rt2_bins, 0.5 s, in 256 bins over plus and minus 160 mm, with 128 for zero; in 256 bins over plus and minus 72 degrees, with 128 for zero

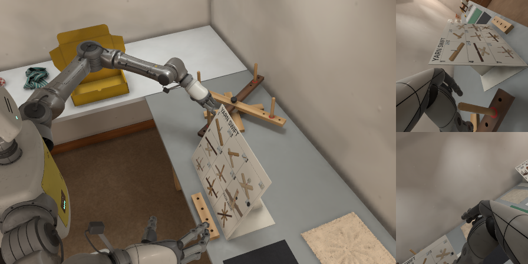R 422 -369 456, 53 73 -43, 81 -59 0, 104, tips 9 -10 133, 25 112 135, 7 113 135, -11 113 131. L 741 305 166, 43 4 -90, -31 94 -10, 38, tips 12 -13 134, 16 -88 135, 7 -47 80, -11 -43 71. Base. Camera 362 -786 1125, 21 70 -69, 94 -34 -6

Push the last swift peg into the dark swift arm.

0 128 128 128 128 128 128 0 128 128 128 128 128 128 128 128 128 128 128 128 113 127 178 126 128 133 160 128 128 128 128 128 128 128 128 128 128 128 128 128 128 128
